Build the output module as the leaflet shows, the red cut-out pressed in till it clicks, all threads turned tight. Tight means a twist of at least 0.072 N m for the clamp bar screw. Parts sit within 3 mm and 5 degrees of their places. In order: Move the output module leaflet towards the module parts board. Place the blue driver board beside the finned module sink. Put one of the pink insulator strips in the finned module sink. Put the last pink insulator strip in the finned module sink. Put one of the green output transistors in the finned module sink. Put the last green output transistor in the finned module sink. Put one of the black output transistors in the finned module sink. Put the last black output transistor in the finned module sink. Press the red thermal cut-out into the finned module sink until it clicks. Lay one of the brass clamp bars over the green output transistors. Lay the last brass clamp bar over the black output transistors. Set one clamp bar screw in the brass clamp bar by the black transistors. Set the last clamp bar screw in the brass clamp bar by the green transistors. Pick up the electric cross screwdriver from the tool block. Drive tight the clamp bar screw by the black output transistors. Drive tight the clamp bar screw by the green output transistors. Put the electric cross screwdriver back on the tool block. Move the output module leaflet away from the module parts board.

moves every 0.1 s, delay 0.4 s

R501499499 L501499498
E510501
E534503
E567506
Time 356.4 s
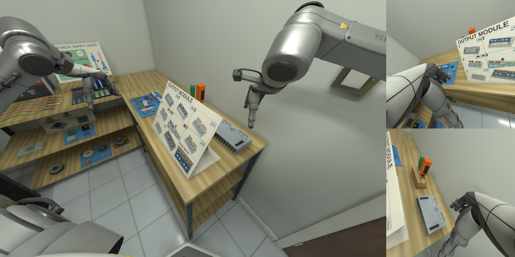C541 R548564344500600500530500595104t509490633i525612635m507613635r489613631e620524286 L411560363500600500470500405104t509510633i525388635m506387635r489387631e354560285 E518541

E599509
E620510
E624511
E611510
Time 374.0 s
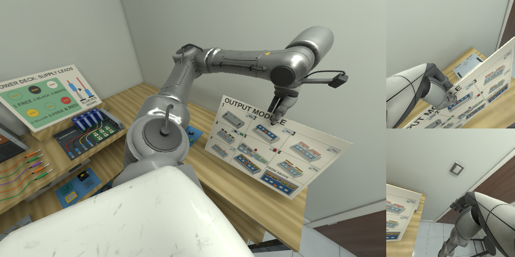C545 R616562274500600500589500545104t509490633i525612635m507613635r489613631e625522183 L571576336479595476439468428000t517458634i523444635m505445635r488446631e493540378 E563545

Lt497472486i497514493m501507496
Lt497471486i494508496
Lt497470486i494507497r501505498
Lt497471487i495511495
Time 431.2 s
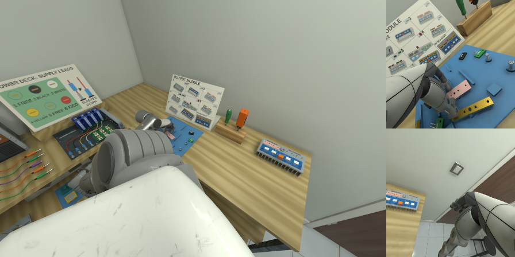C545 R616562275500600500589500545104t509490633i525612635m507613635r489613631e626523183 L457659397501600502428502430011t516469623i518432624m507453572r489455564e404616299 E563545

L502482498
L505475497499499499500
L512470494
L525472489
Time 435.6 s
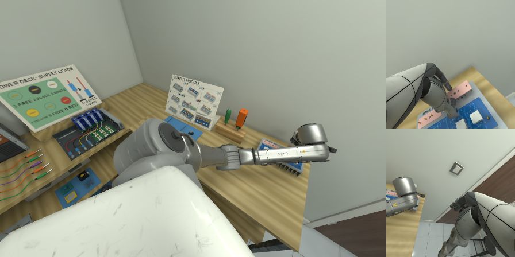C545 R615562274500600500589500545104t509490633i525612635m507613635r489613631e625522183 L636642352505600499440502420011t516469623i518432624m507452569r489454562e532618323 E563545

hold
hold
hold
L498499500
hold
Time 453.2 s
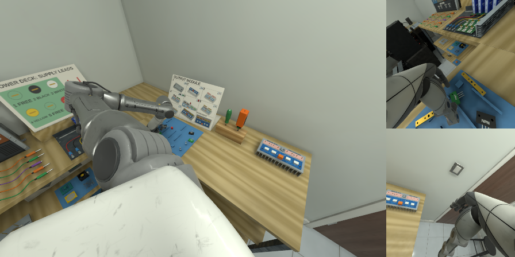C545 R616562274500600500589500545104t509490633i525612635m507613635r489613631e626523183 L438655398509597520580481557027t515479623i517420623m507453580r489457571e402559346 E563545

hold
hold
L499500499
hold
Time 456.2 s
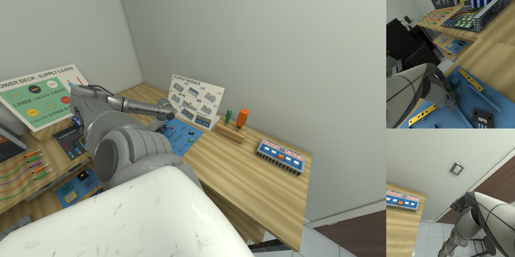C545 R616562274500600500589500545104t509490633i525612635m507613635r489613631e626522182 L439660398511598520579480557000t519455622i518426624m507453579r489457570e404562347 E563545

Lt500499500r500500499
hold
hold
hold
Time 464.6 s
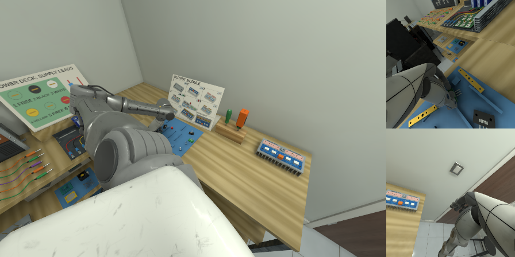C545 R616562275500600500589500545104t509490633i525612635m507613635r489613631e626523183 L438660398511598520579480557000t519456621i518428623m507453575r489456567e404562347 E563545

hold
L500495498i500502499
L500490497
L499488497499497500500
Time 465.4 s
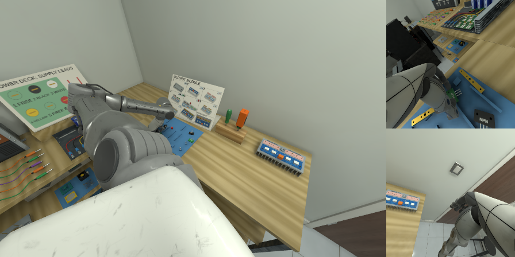C545 R616562274500600500589500545104t509490633i525612635m507613635r489613631e626522182 L438657398511597520579480558014t516470622i518428623m507453580r489457572e403561347 E563545

L501497500497481501500
L501497500497481501500
L502497500497481501500
L502497500497482500500i500500499
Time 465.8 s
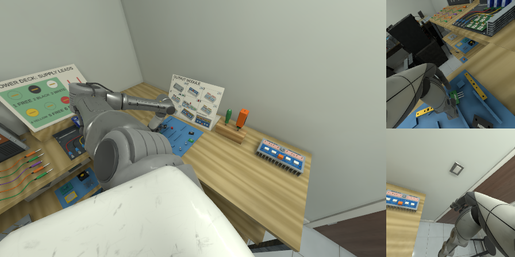C545 R616562274500600500589500545104t509490633i525612635m507613635r489613631e626522182 L438654398506598518567483572014t516470622i518428623m507453580r489457572e404560348 E563545

L501498500497482500500
L502498501497481500500
L502498501497481499500
L501498500497482499500
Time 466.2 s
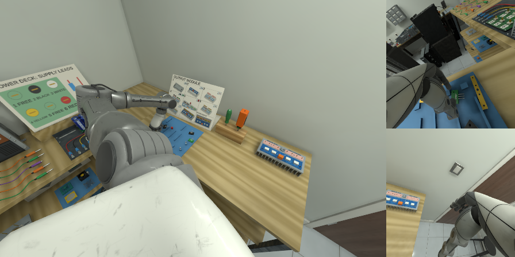C545 R616562274500600500589500545104t509490633i525612635m507613635r489613631e626522182 L439654398499599515544487589014t516470622i518428624m507453580r489457572e407563350 E563545

L501498500497482499500
L502498501497482499500
L501498501497481499500
L501499501497481498500
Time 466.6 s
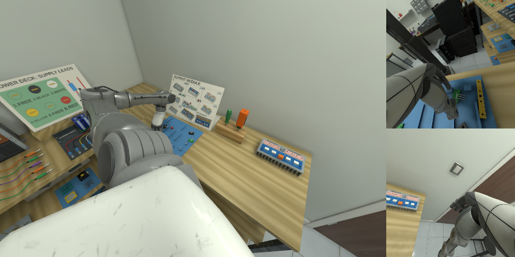C545 R616562274500600500589500545104t509490633i525612635m507613635r489613631e626522182 L440653398497600509517491598014t516470622i518428623m507453580r489457572e408567351 E563545

L501499501498482498500
L501498501498482498500
L501498500498482498500
L501499500498482498500
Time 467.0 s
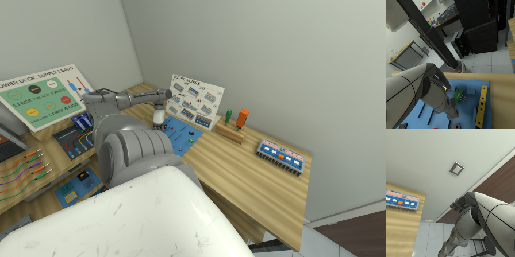C545 R616562274500600500589500545104t509490633i525612635m507613635r489613631e626522182 L441653399496600503489496599014t516470622i518428623m507453580r489457572e409570351 E563545

L501499500498482498500
L501500500499485498500
L500502499499489498500
L499502499499494499500
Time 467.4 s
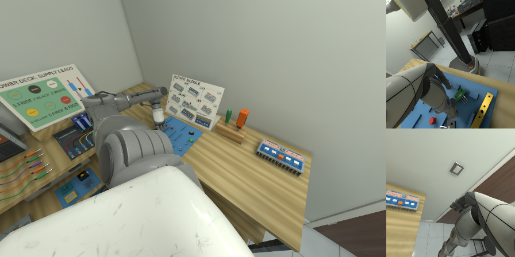C545 R616562274500600500589500545104t509490633i525612635m507613635r489613631e626522182 L442653400499600499462500593014t516470622i518428623m507453580r489457572e409572350 E563545

hold
hold
hold
hold
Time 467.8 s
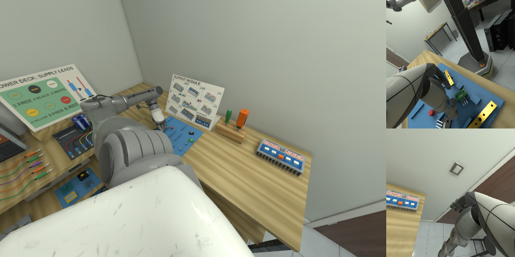C545 R616562274500600500589500545104t509490633i525612635m507613635r489613631e626522182 L442654400502600497444504583014t516470622i518428623m507453580r489457572e408575348 E563545

hold
L501502499497498505500
L502507498494496509500
L502510499494497509500e516504512
L500511498496498506500e513505510
L499510498498499503500
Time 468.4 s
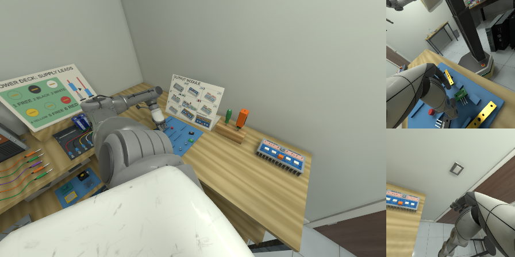C545 R616562274500600500589500545104t509490633i525612635m507613635r489613631e626523182 L442654400502600497444504583014t516470622i518428623m507453580r489457572e408575347 E563545

L499508497
hold
hold
hold
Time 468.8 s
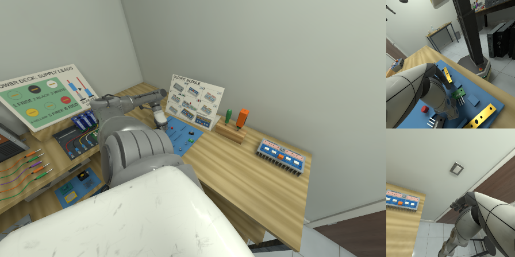C545 R616562274500600500589500545104t509490633i525612635m507613635r489613631e626522182 L442658400490599488440504580014t516470622i518428623m507453580r489457572e413576352 E563545

L499500498
L499501498
hold
hold
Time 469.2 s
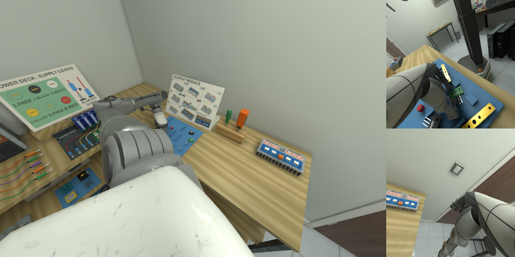C545 R616562274500600500589500545104t509490633i525612635m507613635r489613631e626522182 L442661399490599488440504580014t516470622i518428623m507453580r489457572e414578352 E563545

hold
Lt500497500i500503500
Lt500496500i500504500
Li500504500
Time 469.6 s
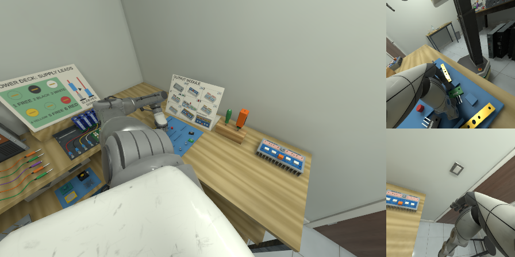C545 R616562274500600500589500545104t509490633i525612635m507613635r489613631e626522182 L442661399490599488440503580014t516470622i518428623m507453580r489457572e414578352 E563545

Lt501496500i501505500
hold
Lt500501500i500501500
L499500499t500497499i500504498m500500499r500500499
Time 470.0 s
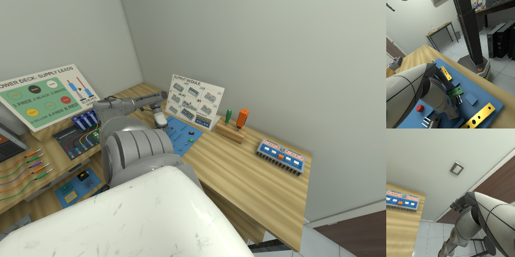C545 R616562274500600500589500545104t509490633i525612635m507613635r489613631e626523182 L442661399490599488440503580011t517469622i518430623m507453580r489457572e414578352 E563545

Lt500492497i501508496m500500497r500500497
Lt501489497i502511495m500500496
Lt501490497r500500497
Lt501489497m500500497r500500497
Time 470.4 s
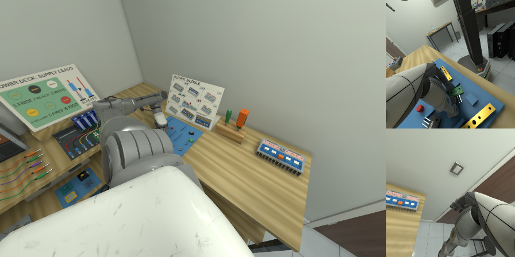C545 R616562274500600500589500545104t509490633i525612635m507613635r489613631e626522182 L442661399490599488440503580008t517467622i518432624m507453580r489457572e414578352 E563545

Lt501489497m500500497r500500497
Lt501489497m500500497r500499497
Lt501489497m500500497r500499497
Lt501489497m500500497r500499497
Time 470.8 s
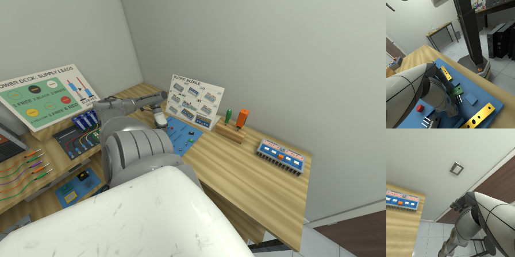C545 R616562274500600500589500545104t509490633i525612635m507613635r489613631e626522182 L442661399490599488440503580006t517466621i519434622m507453576r489457568e414578352 E563545

Lt501489497m500500497r500499497
L500499499t501489497m500499497
L500496499t501490497r500499498
L500493498t501490496m500499498r500499499
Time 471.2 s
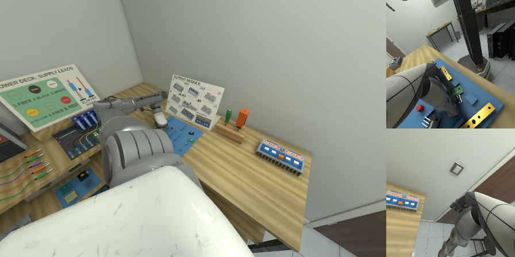C545 R616562274500600500589500545104t509490633i525612635m507613635r489613631e626522182 L442661399490599488440503580006t517466622i519434622m507453572r489456564e414578352 E563545

L499489498t501490496r500498499
L500486498
L502480498500497500500
L504471497500494500500
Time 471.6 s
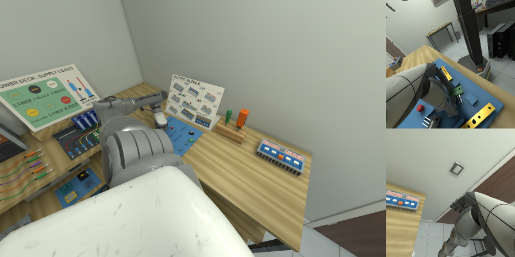C545 R616562274500600500589500545104t509490633i525612635m507613635r489613631e626522182 L442661399490599488440503580006t517465622i519434623m507452568r489455561e414578352 E563545

L513467494500491500500
L525469489500488500500
L535475486500487499500e491485496
L542484484500487499500e494492496
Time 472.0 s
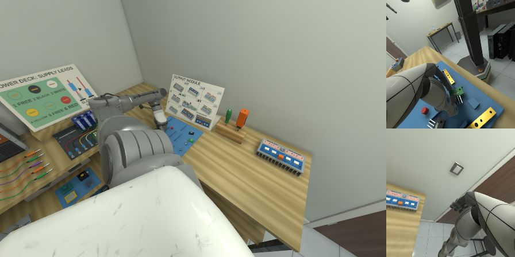C545 R616562274500600500589500545104t509490633i525612635m507613635r489613631e626522182 L442655399490599488438503579007t517465622i519434623m507452567r489453560e411574351 E563545

L545492483500487499500e496499496
L545497483500487499500e499501499
L545499482500487499500
L545499482500487499500
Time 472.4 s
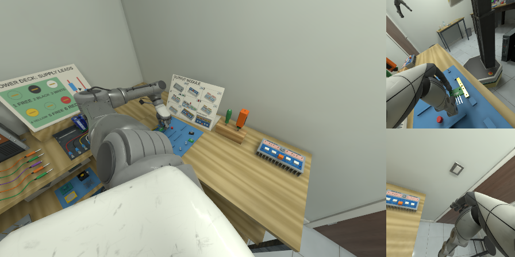C545 R616562274500600500589500545104t509490633i525612635m507613635r489613631e626523182 L452642395491599487427503568007t517465622i519434623m507452567r489453560e406566348 E563545

L545499482500487498500
L546499482500487498500
L546499482500487499500
L546499483500487499500t501490496i501509497e509498509
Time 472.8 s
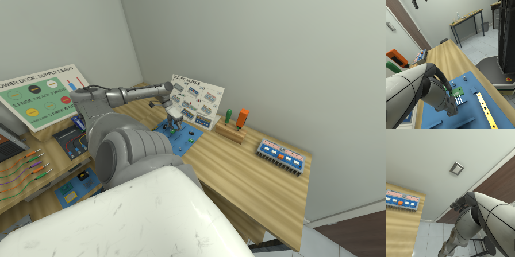C545 R616562274500600500589500545104t509490633i525612635m507613635r489613631e626522182 L472641388493599485415502553007t517465622i519434623m507452567r489453560e404565347 E563545

L546499483501487498500e511495511
L546498482501487498500t501489496i502510496
L546498482501487499500
L546499482501487499500
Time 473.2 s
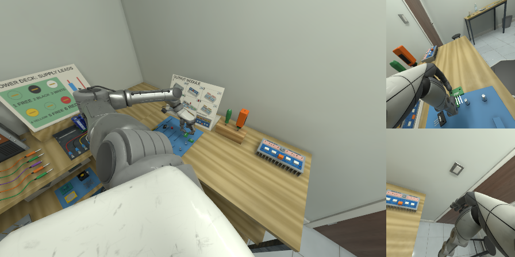C545 R616562274500600500589500545104t509490633i525612635m507613635r489613631e626522182 L491641381496599484407502536007t517465622i519434623m507452567r489453560e406565349 E563545

L546499483500487498500
L546499484500487498500e521515513
L546499485501488499500e522534509
L547499486501488499500
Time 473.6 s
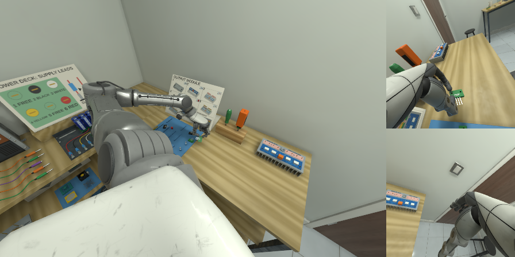C545 R616562274500600500589500545104t509490633i525612635m507613635r489613631e626522183 L511641374499599484402502517006t517464621i519433624m507452567r489453560e412562355 E563545

L548498487501487498500
L548498487501487498500t501490497i501512495
L548499488501487499500
L549499489501487499500
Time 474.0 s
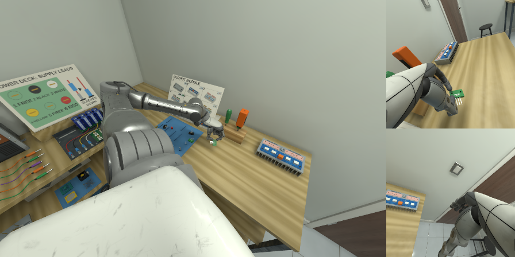C545 R616562274500600500589500545104t509490633i525612635m507613635r489613631e626522183 L531641367502599484400502499006t517464621i519433624m507452567r489453560e421567361 E563545

L549499490500487499500
L548499491500487499500
L548498492501488500500
L548498493501488500500
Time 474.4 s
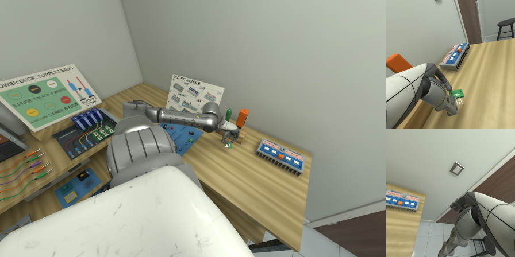C545 R616562274500600500589500545104t509490633i525612635m507613635r489613631e626522183 L551641363506599485402503480006t517465622i518433624m507452567r489453560e435590361 E563545

L548499494501487499500
L548499494501487499500
L548499495501487500500
L548499496501488500500
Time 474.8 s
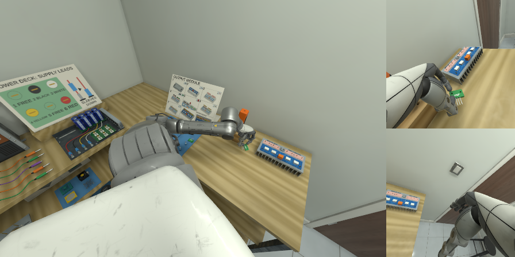C545 R616562274500600500589500545104t509490633i525612635m507613635r489613631e626522183 L572641359508599486408503461006t517465622i518434624m507452567r489453560e457606359 E563545

L548499495501488500500
L547499495501487500500
L547500496501487499500
L546501496501488499500
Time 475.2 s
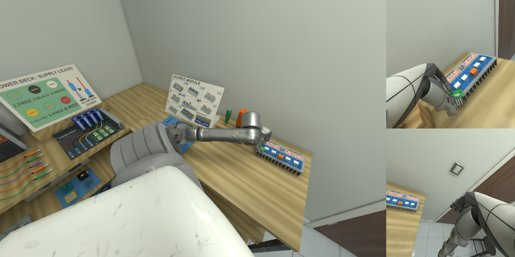C545 R616562275500600500589500545104t509490633i525612635m507613635r489613631e626522183 L593640358511599488417503444006t517465622i518434624m507452567r489453560e481615355 E563545

L542502496501489500500
L535504497501490500500
L523508498501493499500
L510511499
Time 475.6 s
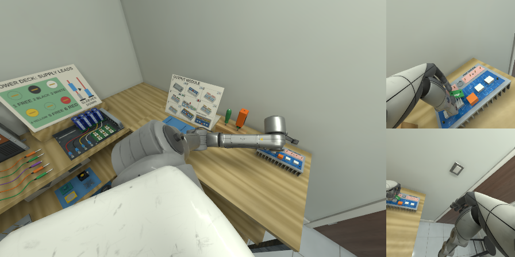C545 R616562274500600500589500545104t509490633i525612635m507613635r489613631e625522183 L614641356513599491429503430006t517465622i518434624m507452567r489453560e504617347 E563545

L501510501
hold
hold
hold
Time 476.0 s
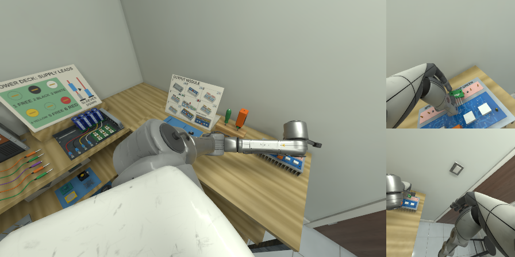C545 R615562274500600500589500545104t509490633i525612635m507613635r489613631e625522183 L629643355514599493440503420006t517465622i518434624m507452567r489453560e520615340 E563545

hold
hold
hold
L499499500
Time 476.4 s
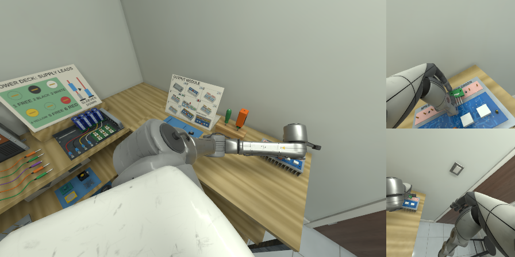C545 R616562274500600500589500545104t509490633i525612635m507613635r489613631e625522183 L630645355515599493440504420006t517465622i518434624m507452567r489453560e520616339 E563545

hold
Lt501489496
Lt501489496
Lt501489496
Lt501489496
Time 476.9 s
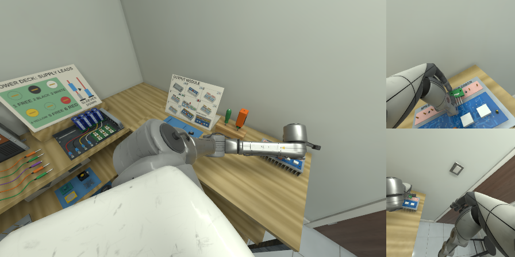C545 R616562274500600500589500545104t509490633i525612635m507613635r489613631e625522183 L630645355515599493440504420006t517465622i518434624m507452567r489453560e520616339 E563545

Lt501489496
Lt501489496
Lt501489496
Lt501489496i502512494
Lt501489497
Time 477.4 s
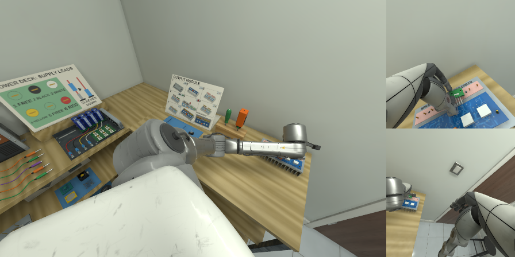C545 R616562274500600500589500545104t509490633i525612635m507613635r489613631e625522183 L630646356515599493440504420006t517465622i518434624m507452567r489453560e520616339 E563545

Lt501489497
Lt501489496
Lt501489496
Lt501489496
Lt501489496
Lt501489496
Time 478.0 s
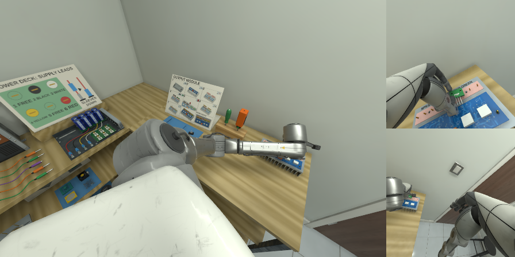C545 R616562274500600500589500545104t509490633i525612635m507613635r489613631e625522183 L630645356515599493440504420006t517465622i518434624m507452567r489453560e520616339 E563545

Lt501489496
Lt501489496
L499499499499500499500t501489496
L498498499496499496500t501489496
L497498500495498493500t501489496e492503501
L497498500495497492500t501489496
L497498499494498493500t501489496
